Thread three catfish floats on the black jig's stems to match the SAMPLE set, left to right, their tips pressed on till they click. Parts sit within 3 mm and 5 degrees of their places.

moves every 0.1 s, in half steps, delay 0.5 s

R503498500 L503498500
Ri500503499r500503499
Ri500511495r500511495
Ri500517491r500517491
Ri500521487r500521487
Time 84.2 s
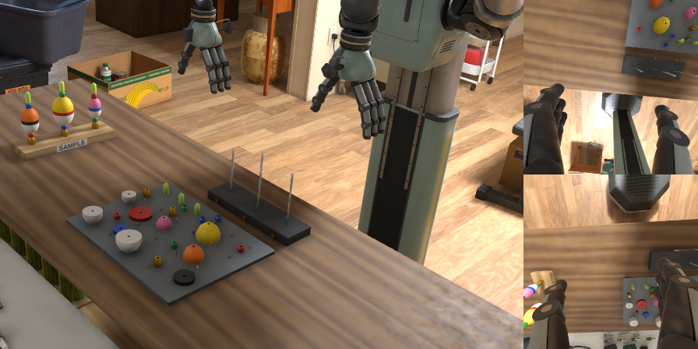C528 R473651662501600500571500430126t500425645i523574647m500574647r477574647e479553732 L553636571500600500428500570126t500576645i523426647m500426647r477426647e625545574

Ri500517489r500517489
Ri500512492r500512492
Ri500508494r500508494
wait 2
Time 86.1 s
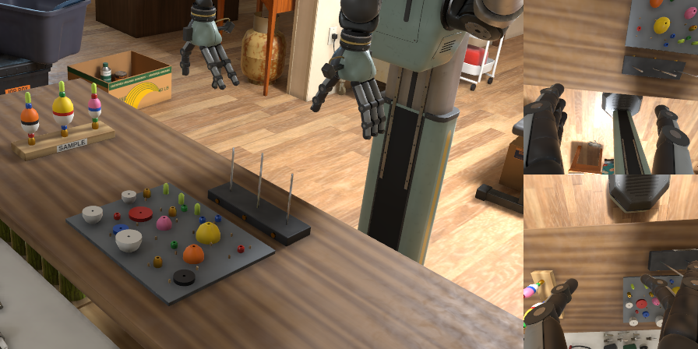C528 R473651662501600500571500430090t500442645i523603629m500550646r477603629e479553732 L553636571500600500428500570126t500576645i523426647m500426647r477426647e625545574

Rt500509500m500488500
R501492502t500509500m500495500 L503494503
R501478502t500510500m500495500e499482496 L503480503e496484501
R504466502t500511500e499466496 L501466502e494468500
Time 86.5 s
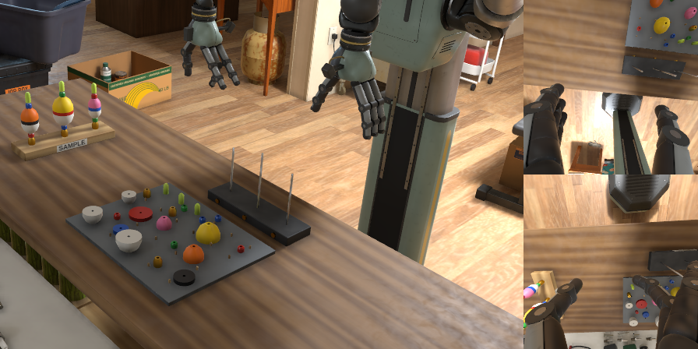C528 R474651662501600500571500430070t500450645i523603629m500538646r477603629e479553732 L553636571500600500428500570126t500576645i523426647m500426647r477426647e625545574

R504462502t500512500e498462494 L501462502e493462498
R504470502m500499500e498472494 L504472502e494472500
Rt500508498i500499501m500486496r500499501e499486493 L503486500
Rt500501500i500500499m500499500r500500499
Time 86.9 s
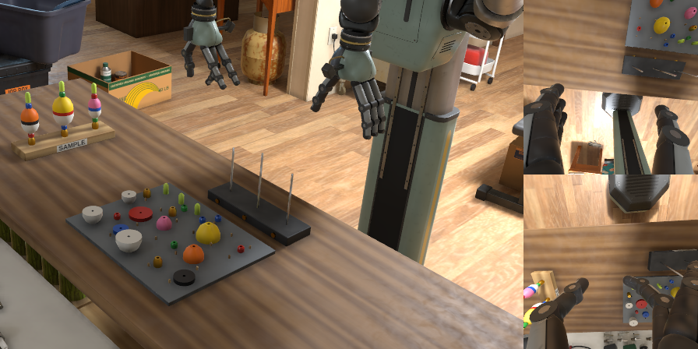C528 R474651662501600500571500430050t500458645i523603629m500526647r477603629e479553732 L553636571500600500428500570126t500576645i523426647m500426647r477426647e625544574

Rt500503500
Rt500503501m500506502
R501496502t500503500i500504496r500504496
Ri500504496r500504496
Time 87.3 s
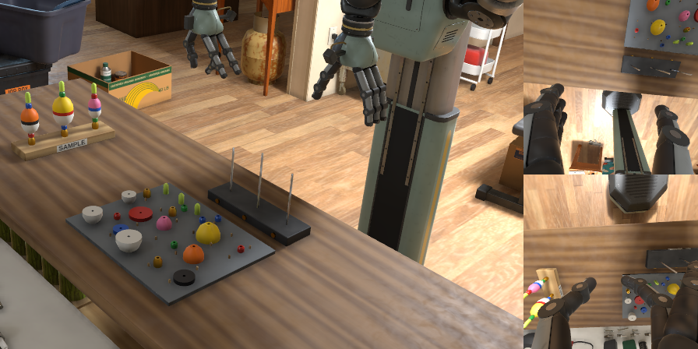C528 R474643662501600500571500430034t500471645i523603629m500523646r477603629e479546732 L553628571500600500428500570126t500576645i523426647m500426647r477426647e625537574

Ri500504496r500504496 B506503503
Ri500504496r500504496 B516507509
Ri500504496r500504496 B527513516
Ri500504496r500504496 B536517521
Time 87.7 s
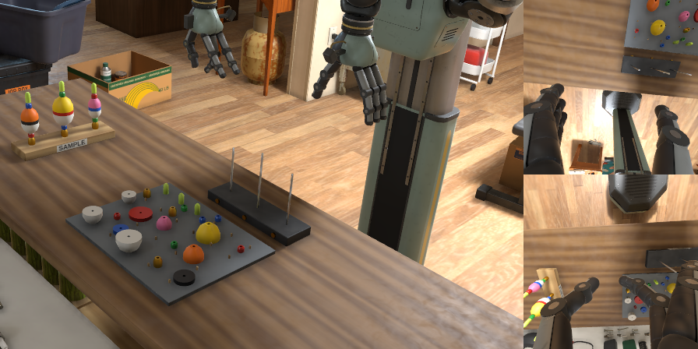C528 R474643662501600500571500430028t500474645i523599632m500520646r477599632e479545732 L552628570500600500428500570126t500576645i523426647m500426647r477426647e625537574

B543521525
B547523527
B547523527
Ri500504496r500504496 B543520525
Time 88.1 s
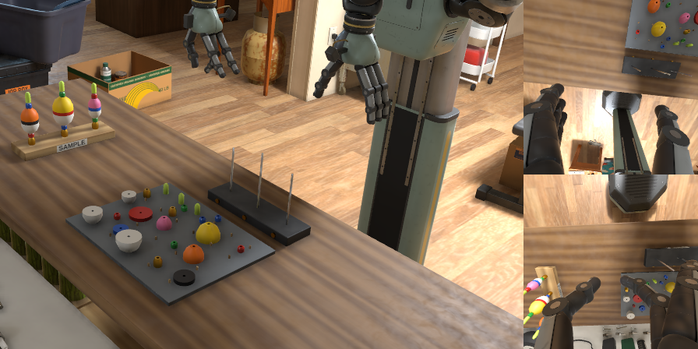C528 R473642659500600500572499431027t500476645i523599632m500521647r477599632e477545727 L553627569500600500428500569126t500576645i523426647m500426647r477426647e625537571

B538518523
B530514518
Ri500504496r500504496 B520509512
B509504505
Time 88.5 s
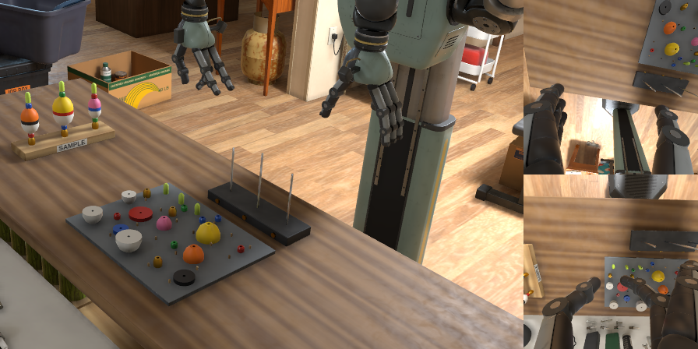C528 R470643628501600501577500436027t500476645i523599632m500521647r477599632e470545698 L556628544500600500423500563126t500576645i523426647m500426647r477426647e628537554

hold
Ri500504496r500504496
hold
hold
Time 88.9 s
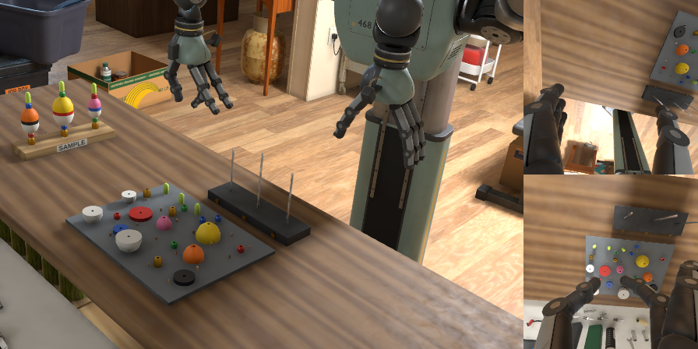C528 R469643601501600501581500441027t500476645i523599633m500521647r477599633e464545672 L561628523500600501419500558126t500576645i523426647m500426647r477426647e633537538

Ri500504496r500504496
hold
hold
hold
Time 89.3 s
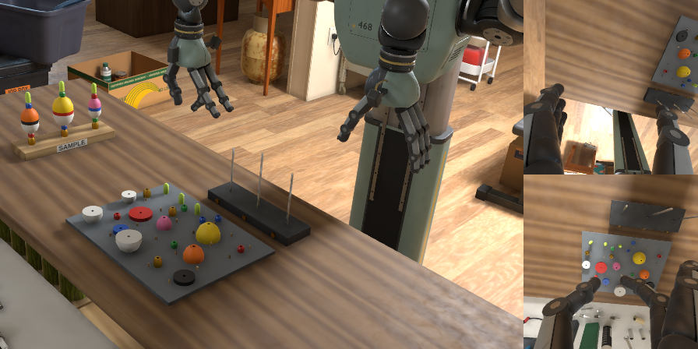C528 R470642599500600500581500442027t500476645i523598633m500521647r477598633e464545669 L562628521500600500418500557126t500576645i523426647m500426647r477426647e634537536

Ri500504496r500504496 E499500
E484500
E455501
R502500499 E422502
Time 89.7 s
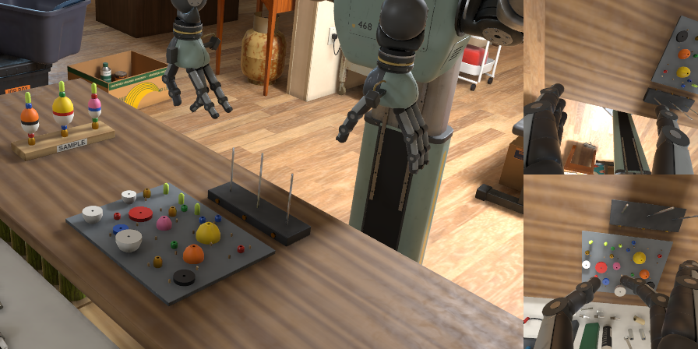C528 R469643598501600501582500442027t500476645i523598633m500521647r477598633e464545668 L562628520500600500418500557126t500576645i523426647m500426647r477426647e633537536

Ri500504496r500504496 E396503
E388504
E400503
E430502
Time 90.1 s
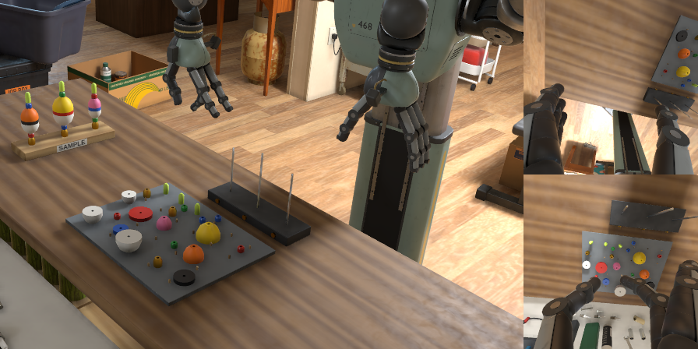C528 R469643599501600500581500442027t500476645i523598633m500521647r477598633e464545668 L562628521500600500418500557126t500576645i523426647m500426647r477426647e633537536

Ri500504496r500504496 L502500501
hold
hold
hold
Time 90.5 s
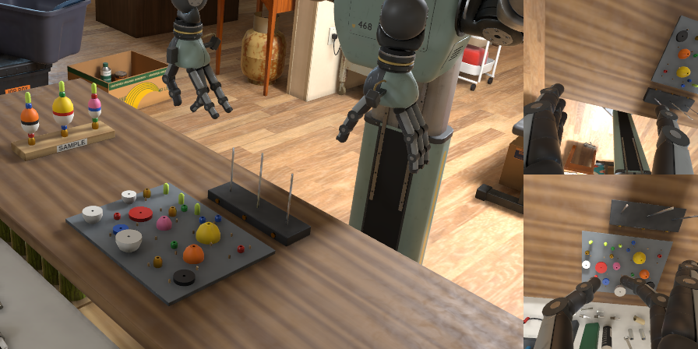C528 R469643598501600500582500442027t500476645i523598634m500521647r477598634e464545668 L562628521500600500418500557126t500576645i523426647m500426647r477426647e633537536

Ri500504497r500504497
hold
hold
R501498503i500504496r500504496
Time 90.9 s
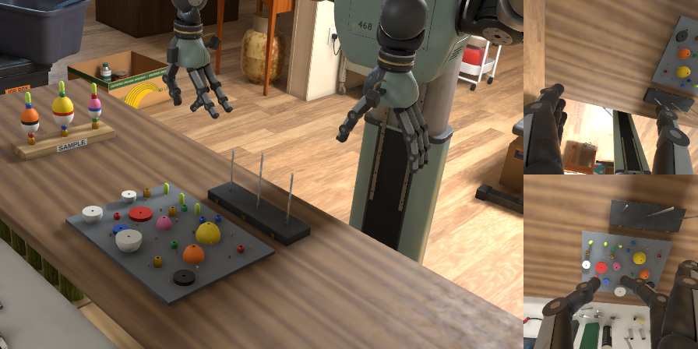C528 R469643598501600500581500442027t500476645i523597634m500521647r477597634e464545668 L562628521500600500418500557126t500576645i523426647m500426647r477426647e633537536

R499496504500502500500
R491496505499506502500i500504497r500504497
R486494509499508502500
R479492515499510504500e504492512
R471490519497514503500i500501499r500501499e506488517
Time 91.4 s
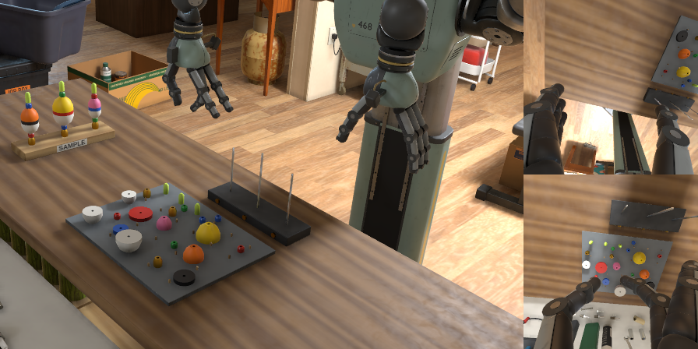C528 R469643598501600500582500442027t500476645i523599632m500521647r477599632e464545668 L562628521500600500418500557126t500576645i523426647m500426647r477426647e633537536

R466486521496518505500e506488524
R460486525496522505500e504490527
R456486530494524504500e505490532
R453486533494526504500e505492536
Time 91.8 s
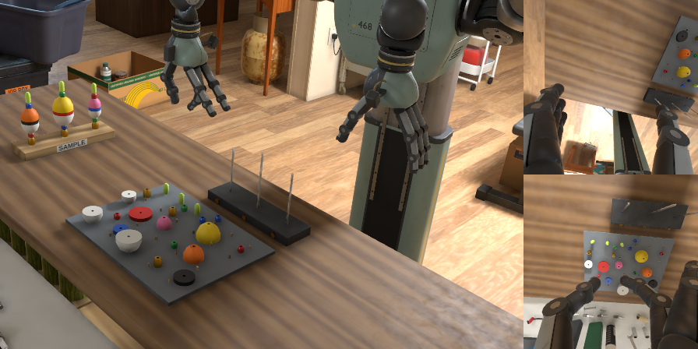C528 R467642599500600500579500439027t500476645i523601630m500521647r477601630e463545670 L562628521500600500418500557126t500576645i523426647m500426647r477426647e633537536

R450486538494530504500e506494539
R450486545492534503500e508494544
R449484547491534505500e509496549
R450488551490536503500e511500549
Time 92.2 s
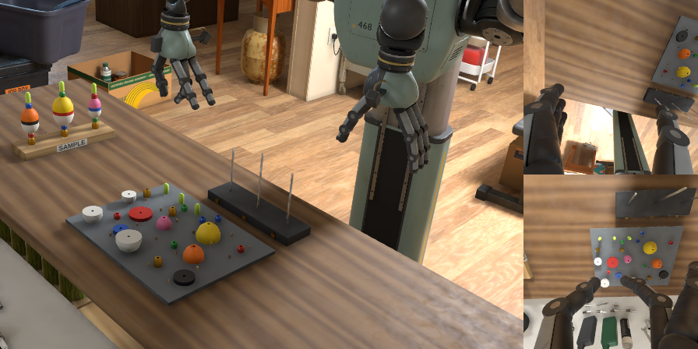C528 R459640604497600498571501429027t500476645i523602629m500521647r477602629e464543676 L562628521500600500418500557126t500576645i523426647m500426647r477426647e633537536

R451492554489538500500e510504551
R453496554489540500500e509508553
R459500555487540499500e509512553
R463506554486542497500e511516554
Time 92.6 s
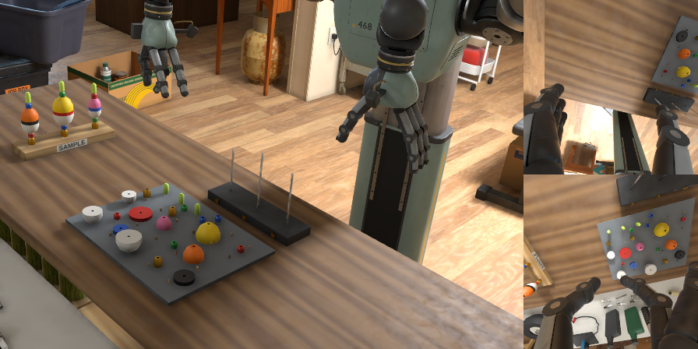C528 R448637611494600493553498415027t500476645i523602629m500521647r477602629e466542686 L562628521500600500418500557126t500576645i523426647m500426647r477426647e633537536

R468512554485542494500e510522551
R474518550486540492500e508530550
R480524544484540492500e507534548
R485530539485540490500e506540545
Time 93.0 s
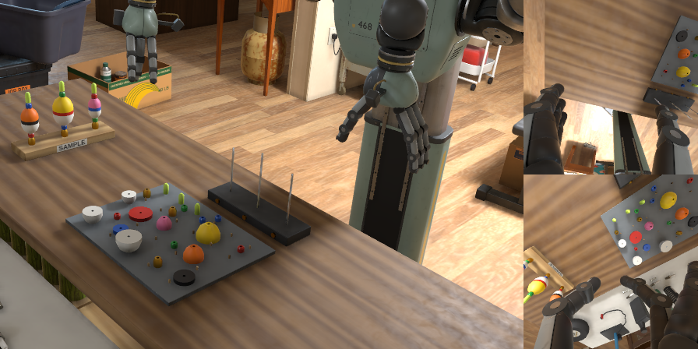C528 R438636621491599488531492405027t500476645i523602629m500521647r477602629e468543699 L562628521500600500418500557126t500576645i523426647m500426647r477426647e633537536

R491534533485540488500e503544540
R498540527484538485500e502550538
R503542519485536483500e501548530
R508546512486534481500e499552525
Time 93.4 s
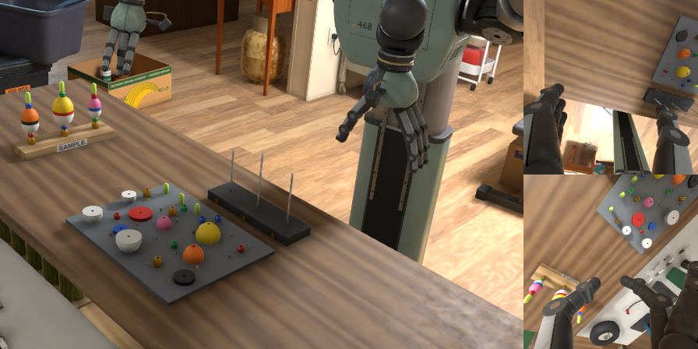C528 R429639634490597480496479402027t500476645i523602629m500521647r477602629e470548712 L562628521500600500418500557126t500576645i523426647m500426647r477426647e633537536

R513546505488532482500e497550518
R516546498488530482500e496550511
R520546488488528480500e493554508
R523546481488526480500e491556505
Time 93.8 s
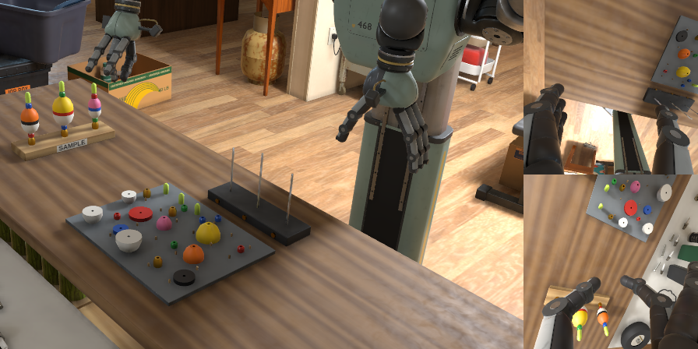C528 R426647641492595471465470411027t500476645i523602629m500521647r477602629e472558722 L562628521500600500418500557126t500576645i523426647m500426647r477426647e633537536

R525544475490524481500e490550498
R529542471493522480500e487546490
R530538467495520481500e484546485
R528534462494518483500e483542483
